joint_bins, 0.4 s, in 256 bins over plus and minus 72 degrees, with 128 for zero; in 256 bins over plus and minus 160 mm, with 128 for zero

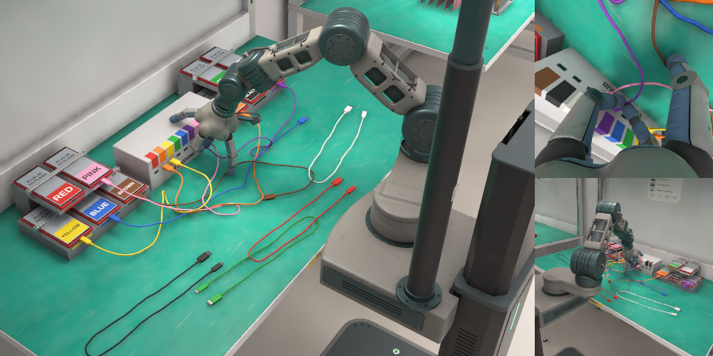R joints 77 -98 41 89 10 25 -76, 625 -14 57, 44 0 -90, -1 100 0, 0, tips 0 -10 155, 97 0 156, 0 9 154, -104 0 152. Torso joints 562. Base. Camera -368 1107 1201, 44 -62 -64, -82 -58 0

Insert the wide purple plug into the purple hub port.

130 126 126 131 128 127 128 0 128 111 138 145 128 118 128 151 145 114 128 120 128 128 128 128
